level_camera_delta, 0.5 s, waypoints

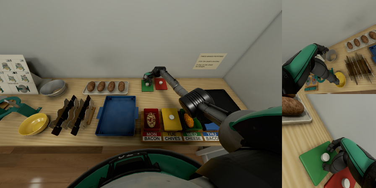R 59 577 598, 0 100 0, -52 0 85, 46, tips 15 16 124, 24 77 126, 7 77 126, -10 40 66, -22 39 60. L -482 124 271, 0 100 -1, 21 -1 -98, 96, tips 15 12 123, 21 -106 124, 4 -106 125, -13 -107 122, -28 -104 102. Base. Head -12 50. Camera 608, 0 77 63, 100 0 0

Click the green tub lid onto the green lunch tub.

R500506500500500500492t500504501i500495500m500495500r500500500l500500500 L500500500 B500500500
